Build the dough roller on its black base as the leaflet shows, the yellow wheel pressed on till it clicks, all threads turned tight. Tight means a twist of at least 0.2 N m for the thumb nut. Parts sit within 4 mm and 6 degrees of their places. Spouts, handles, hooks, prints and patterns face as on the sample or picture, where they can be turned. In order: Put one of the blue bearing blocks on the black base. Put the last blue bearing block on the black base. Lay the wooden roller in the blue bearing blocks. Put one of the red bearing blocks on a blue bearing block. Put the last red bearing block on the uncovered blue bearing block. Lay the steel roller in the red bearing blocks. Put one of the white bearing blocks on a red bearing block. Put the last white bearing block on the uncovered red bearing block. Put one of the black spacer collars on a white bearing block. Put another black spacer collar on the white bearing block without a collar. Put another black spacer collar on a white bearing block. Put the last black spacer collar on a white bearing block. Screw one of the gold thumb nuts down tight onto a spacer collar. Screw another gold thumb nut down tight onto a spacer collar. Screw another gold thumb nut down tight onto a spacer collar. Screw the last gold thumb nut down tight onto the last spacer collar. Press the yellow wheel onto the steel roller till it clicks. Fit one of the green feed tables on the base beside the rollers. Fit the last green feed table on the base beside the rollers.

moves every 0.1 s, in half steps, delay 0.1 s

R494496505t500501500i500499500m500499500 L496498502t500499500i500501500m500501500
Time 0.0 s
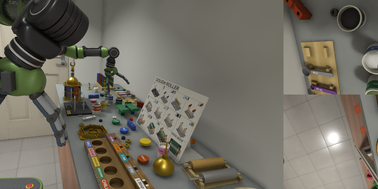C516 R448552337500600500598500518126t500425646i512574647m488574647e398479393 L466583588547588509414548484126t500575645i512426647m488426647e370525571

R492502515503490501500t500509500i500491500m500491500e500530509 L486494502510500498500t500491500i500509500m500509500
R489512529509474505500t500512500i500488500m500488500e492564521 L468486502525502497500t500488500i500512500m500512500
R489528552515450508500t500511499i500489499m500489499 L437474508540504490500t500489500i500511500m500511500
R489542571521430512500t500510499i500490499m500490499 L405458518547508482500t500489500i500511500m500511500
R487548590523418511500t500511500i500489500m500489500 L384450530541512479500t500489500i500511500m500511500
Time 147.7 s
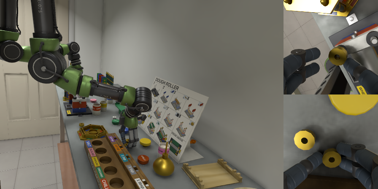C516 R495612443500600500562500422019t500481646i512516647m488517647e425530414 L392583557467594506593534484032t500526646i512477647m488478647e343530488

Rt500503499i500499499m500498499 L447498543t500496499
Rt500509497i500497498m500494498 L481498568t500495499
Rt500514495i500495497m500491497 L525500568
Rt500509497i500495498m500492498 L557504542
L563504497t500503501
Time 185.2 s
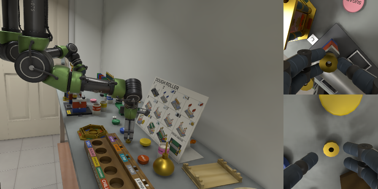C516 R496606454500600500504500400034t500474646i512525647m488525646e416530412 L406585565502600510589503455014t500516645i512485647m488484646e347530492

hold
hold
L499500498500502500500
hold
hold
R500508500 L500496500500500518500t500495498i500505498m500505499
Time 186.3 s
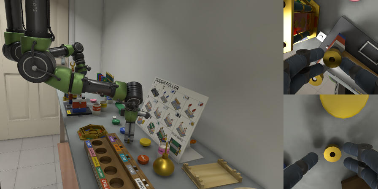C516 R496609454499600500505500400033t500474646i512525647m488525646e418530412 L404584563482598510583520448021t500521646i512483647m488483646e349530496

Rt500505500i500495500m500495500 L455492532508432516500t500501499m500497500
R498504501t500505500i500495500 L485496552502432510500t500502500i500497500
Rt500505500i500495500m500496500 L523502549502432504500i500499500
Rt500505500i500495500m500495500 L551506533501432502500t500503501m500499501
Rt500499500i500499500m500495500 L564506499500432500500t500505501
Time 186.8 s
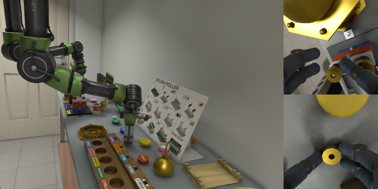C516 R496611454500600500505500400020t500481645i512519647m488519646e418530413 L396582568466594502594534494025t500520644i512477647m488478646e350530498

Rt500499500m500495500 L560504467500436500500
Rt500505499i500496499m500499500 L534500440502456499500t500504501
Rt500511497i500493498m500497499 L502496428t500501501
Rt500512496i500492498m500496498 L464494442t500499500
Ri500491497m500493497 L437494470
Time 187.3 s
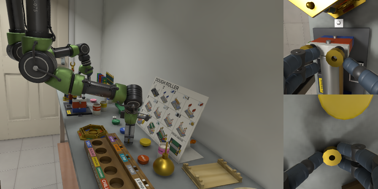C516 R496612454499600500505500400016t500483646i512517647m488517647e418530413 L405583562467594489589535530031t500526646i512477646m488477647e351530498

L436498515t500498499
Ri500490497 L455500550
L494502567t500499500
Rm500492497 L533504562500498500500
Rt500510496 L560506529t500505502
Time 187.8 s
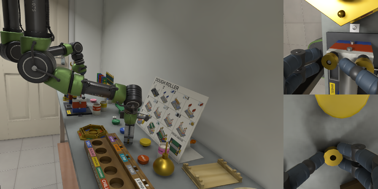C516 R496612453499600500505500400015t500485645i512517647m488516646e418530413 L396582564468594489589534530025t500519644i512477646m488477647e348530495

Ri500490496 L566504495t500508502
Ri500489496 L551502478t500510503
L528500476t500508502
Rt500511496m500492497 Lt500503501
Lt500498499
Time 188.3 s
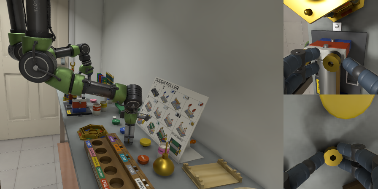C516 R496612454499600500505500400015t500485645i512517647m488516646e418530413 L406584566468594488589534531032t500526646i512477646m488477647e353530501

Ri500489496m500491497
hold
Rt500512496i500488496
R500494500 L498500496t500499500
R497474499 L491498471
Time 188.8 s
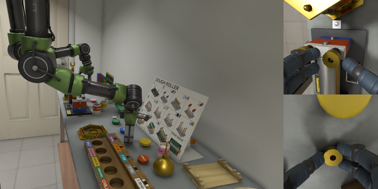C516 R496612454499600500505500400015t500485645i512517647m488516646e418530413 L407583565468594489589534531030t500524645i512477646m488477647e353530501

R491452504500494500500 L481498449
R468438531500478500500 L456498450
R441436559498462501500 L437496470
R417442586499450503500 L435496513
R404448601499444503500 L453498551
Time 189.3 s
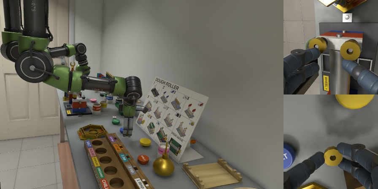C516 R492603458499600500515500401015t500485645i512517647m488516646e416530411 L401583558468594489589534531030t500524646i512477646m488477647e347530494

R396456607502444504500 L495502569
R393460610502444504500 L533506562
R391462611502446504500 L560506529t500505501
R392460608502446504500 L566504489t500508502
R390460605502446504500 L546502452t500510503
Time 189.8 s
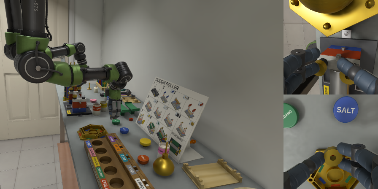C516 R471593481499600499553499415015t500485645i512517647m488516646e417530409 L400583568468594489589534531023t500517644i512477646m488477647e351530499

R391460602504446505500 L511500429t500507502
R388458599504448503500 L468496438
R387458602504448503500 L439494465t500499500
R384460606503448501500 L437496512t500497499
R386462609503448501500 L453498551t500496499
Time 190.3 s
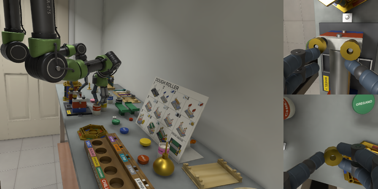C516 R449585503498600499581501441015t500485645i512517647m488516646e424530417 L401583558468594489589534531033t500528647i512477646m488477647e347530494

R388466610504448500500 L495502569t500496499
R395474605504450500500 L534506563t500501500
R415494582502458499500 L562506528t500504501
R442510554502468499500 L567504493t500507502
R467514524500480500500 L551500476t500508502
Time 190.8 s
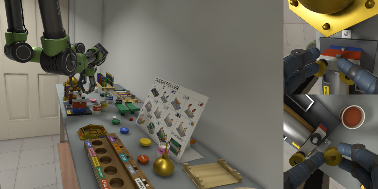C516 R427579525500600500597500474015t500485645i512517647m488516646e427527436 L400584568468594488589534531023t500518644i512477646m488477647e351530499

L528498476t500506501
R494500496 L511496486t500502500
Lt500499500
hold
Lt500498500
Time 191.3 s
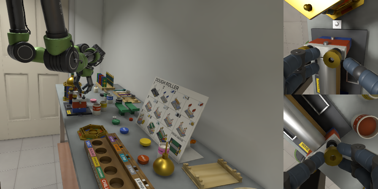C516 R423581528500600500599500483015t500485645i512517647m488516646e426526440 L406584565468594489589534531031t500526646i512477646m488477647e353530500

hold
hold
R503500496
hold
hold
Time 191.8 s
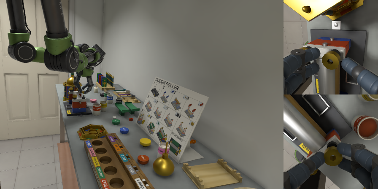C516 R423581529500600500599500483015t500485645i512517647m488516646e426526441 L406584566468594488589534531029t500524646i512477646m488477647e353530501

hold
hold
R498504496503500496500 L493498472
R496508495505500496500 L482498449
R496512495 L457496447
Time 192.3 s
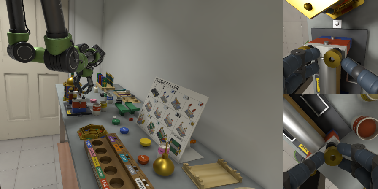C516 R423582529500600500599500483015t500485645i512517647m488516646e426526440 L406584564468594489589534531029t500524646i512477646m488477647e352530500

R497514495 L438494467
R499514498 L436496510
R499514498500502500500 L452498547t500496499
R500512500500510500500 L492502568
R501508502500524500500 L532506562
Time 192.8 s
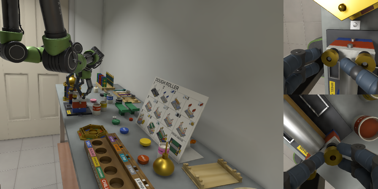C516 R423584528501600502598499482015t500485645i512517647m488516646e426526439 L396583562468594489589534531026t500520645i512477646m488477647e347530493

R501504502500552500500 L560506529t500504501
R502500499500580500500 L566504489t500507502
R502500499502602499500 L545500450t500508502
R502500499503610501500 L511498429t500506501
R500500500503596501500 L468496438
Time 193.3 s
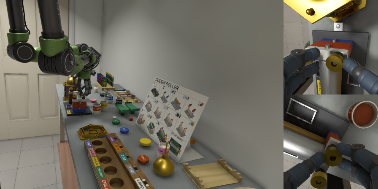C516 R423585529502600500579498439014t500484645i512516647m488516646e425528433 L405584564468594489589534531031t500526646i512477646m488477647e352530500

R500500500503572501500 L440496466
R500502500503542501500 L437496512t500498500
R500502500 L455498550
L495500569t500497500
L534506563
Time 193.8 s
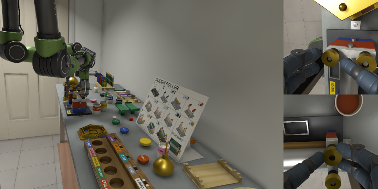C516 R423585529502600501549500413014t500484646i512516647m488515646e423529428 L396583562468594489589534531026t500521645i512477646m488477647e347530493

L560506529t500505501
L568504494t500508502
L553502477t500510502
Ri500487495 Lt500507501
Lt500502500
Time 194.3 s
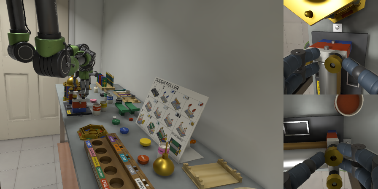C516 R423585529502600500548499412014t500485645i512517647m488516646e423529427 L406584566468594489589534531031t500526646i512477646m488477647e353530501

Lt500498500
hold
Lt500497500
R502498499494500496500t500506498i500494498m500496499 L497498484
R504494498480500490500t500499500i500499500m500499500 L492498455
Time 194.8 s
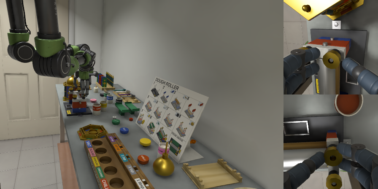C516 R423585529502600500548499412014t500485646i512516647m488516646e423529427 L406584565468594489589534531030t500524646i512477646m488477647e353530501

R517490499468496484500t500499500i500502500m500501500 L474498444
R540488501461486479500t500498500i500503500m500503500 L446496457
R555488490463478478500t500498500i500505500m500504500 L433496494
R554488465470472479500t500497499i500505500m500505500 L441496534
R527490445480470485500 L474500561t500500499
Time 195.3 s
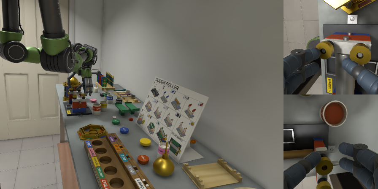C516 R429583528515597479553474419025t500477647i512520647m488519646e424527439 L398584559468594488589534531028t500523646i512477646m488477647e346530493

R491494438489468490500t500498498 L516502567t500503500
R458500458494468496500t500499499 L549506543504500494500t500505501
R438504490497468499500 L562508506508500479500t500508502
R443504525498468501500t500496501 L554508479514490469500t500509502
R463502553500470500500t500493502 L532508474517470465500t500508502
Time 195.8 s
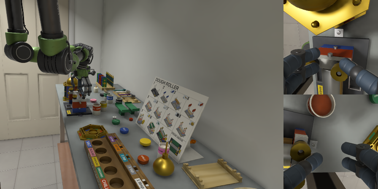C516 R426583521525594477568466435024t500482643i512523647m488522646e423528435 L403585568474596491591527532028t500523645i512477646m488477647e351530498

R497500563500474500500t500491503 L512506483520454466500t500501500i500505500m500506500
R534498559t500491502 L500508496520444466500
R560498529 L498508501516454473500i500505500m500506500
R567498488t500500501 L500504500i500505500m500506500
R544496453t500502500 L500500496504510494500i500505500m500506500
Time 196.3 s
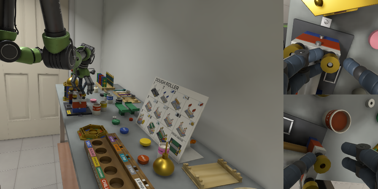C516 R429583530528594480576465445034t500471646i512523647m488522646e423525446 L406587566498600499579502561026t500526645i512482646m488483647e342529487

R504496429t500504500 L501498493502548499500i500502500m500501499
R464500437t500505499 L499498494502584499500t500490497i500507497m500509496
R434504467t500502500 L500498496500614500500t500477491i500517493m500519492
R433506512 L500498500499632498500t500466482i500527486m500527486
R453504551t500497501 L503498501498642496500t500467480i500529484m500525486
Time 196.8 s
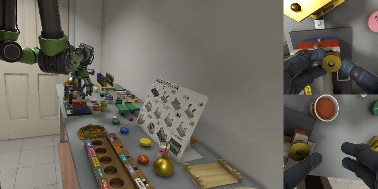C516 R427583521528594480576466445025t500480645i512523647m488522646e423527436 L405587565498600500598502518014t500519643i512486646m488490645e343529487

R491502566t500495501 L503496501498638496500t500467480i500530484m500526486
R533498560t500495501 L503496501498630496500t500468481
R561498526 L504494498499608498500
R567496484 L504494498499580498500
R542496449 L504494498499550498500
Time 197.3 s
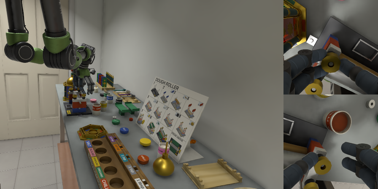C516 R429583531528594480576465445031t500474646i512523647m488522646e423525446 L405587565499600500574500433012t500518642i512486646m488490645e351530500

R502496430t500502499 L504494498499526498500
R464500437
R434506467
R434506511
R454504548t500495502
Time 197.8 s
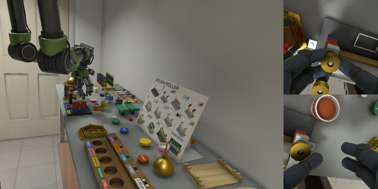C516 R427583521528594480576466445025t500481644i512523647m488522646e423528436 L405587565500600500562500422012t500518642i512486646m488490645e353530503

R492502563t500493502
R534500559t500493502
R561498526
R566496484
R542494449t500501500
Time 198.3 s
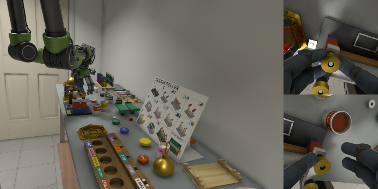C516 R429583531528594480576465445032t500473646i512523647m488522646e423525446 L405587565500600499562499422012t500518642i512486646m488490645e353530503

R502496430502500499500t500503500
R465500439
R434506467
R434506511
R454506548
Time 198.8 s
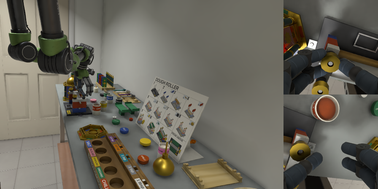C516 R427583521528594480576466445025t500481645i512523647m488522646e423528436 L405587565500600500562500422012t500518642i512486646m488490645e353530503

R492502563t500493501 Lt500468482i500531483
R533498560t500493501
R560498529t500497500
R566496484
R543496451t500501500
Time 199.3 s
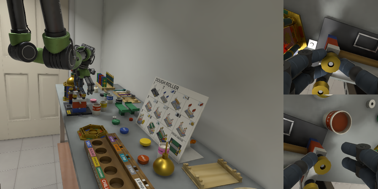C516 R429583531528594480576465445032t500473646i512523647m488522646e423525445 L405587565500600499562499422012t500518643i512486646m488490645e353530503

R504496429t500503500
R465500439
R434504467t500501500
R434506511
R454504548t500496501
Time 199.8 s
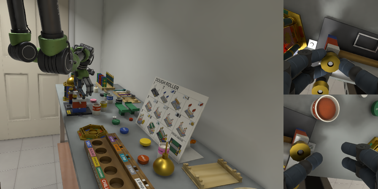C516 R427583521528594480576466445024t500481645i512523647m488522646e423528436 L405587565500600500562500422012t500517643i512486646m488490645e353530503

R477502559t500493501
Rt500492502
R502500523t500496501
Rt500499500
Rt500501500
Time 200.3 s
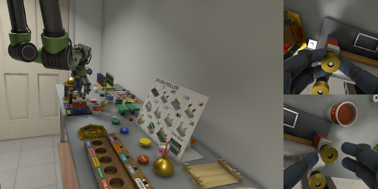C516 R423584530528594480576465445031t500474646i512523647m488522646e422525444 L405587565500600499562499422012t500518643i512486646m488490645e353530503

Rt500502500
Rt500502500
hold
hold
R500498496
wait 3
R527500510 Lt500483493i500517493m500514494
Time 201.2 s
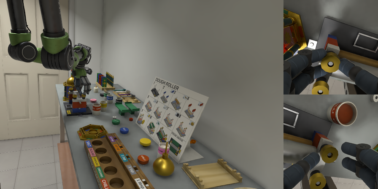C516 R423583529528594480576465445029t500476646i512523647m488522646e422525444 L405587565500600499562500422012t500518643i512486646m488490645e353530503

R553500515 Lt500500501i500501500m500501500
R568496494 Lt500501500i500499500m500499500
R564496461 L504490498t500502500i500498500m500498500
R527496434 L502472499502496499500t500502499i500498499m500498499
R484498428 L492448502504486498500
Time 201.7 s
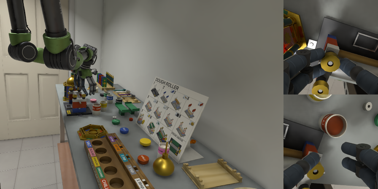C516 R432583529528594480576466445029t500476646i512523647m488522646e424525444 L405587565500600499562499421018t500520644i512483647m488487646e353530503

R445502453 L460432508505462497500t500500499
R427504490t500498500 L420426513507436497500t500499500i500496500m500497500
R440504533 L386430521507420497500t500500502m500493501
R468502559t500495501 L369438527504414498500t500501502i500496501m500493501
R512500563t500494501 L364450531498414501500t500502502m500495501
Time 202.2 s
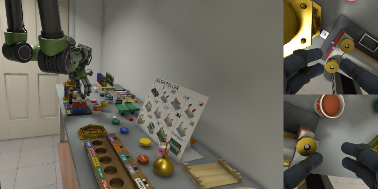C516 R424584522528594480576466445025t500481644i512523647m488522646e422527437 L395574567502600503583500444022t500521643i512480646m488483646e349530496

R548498550t500495501 L367462532495418503500t500502501
R568498508 L388472524493430503500
R562496468t500501500 L415480516495446503500m500499500
R527496436t500502500 L449486504496468502500
R484496428 L472492498
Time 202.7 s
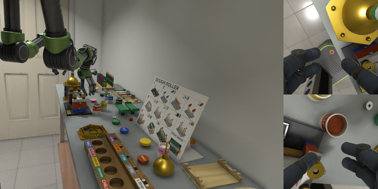C516 R432584529528594480576466445032t500473646i512523647m488522646e424525443 L370566574501600500600499495028t500523645i512478647m488478646e349530490

R446502450t500502500
R429506489501498502500
R445508533508500512500
R472508558516494525500t500497501
R494508549518472534500t500496501
